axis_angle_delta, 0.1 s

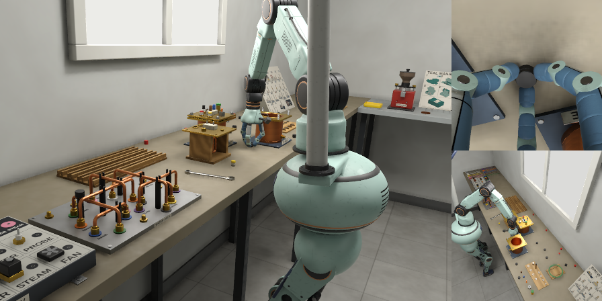R 348 -331 867, 0 0 -100, 76 65 0, 18, tips 0 -18 146, 14 9 146, -14 8 146. Base. Camera -324 1173 1306, 45 -85 -28, -88 -48 5

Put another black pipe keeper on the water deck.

position: 0.0 0.0 0.4; gripper: 0.3; thumb: 0.0 0.6 -0.2; index: -0.7 -0.4 -0.3; middle: 0.7 -0.4 -0.3
